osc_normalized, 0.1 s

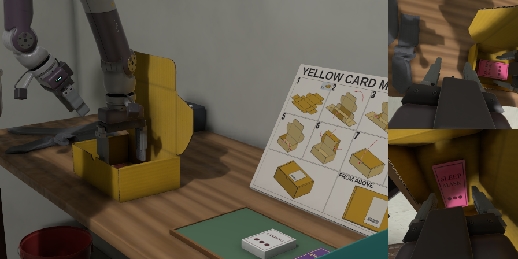R 457 37 54, 0 0 -100, 100 0 0, 86. L 435 228 142, 59 1 -81, 1 -100 -1, 56. Base. Camera -161 -1139 475, 55 79 -26, 82 -57 -1

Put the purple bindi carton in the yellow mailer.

[-0.004, -0.042, 0.120, 0.010, 0.007, -0.041, -0.72, -0.003, 0.001, 0.001, 0.000, 0.000, 0.000, -0.19, 0.000, 0.000, 0.000]
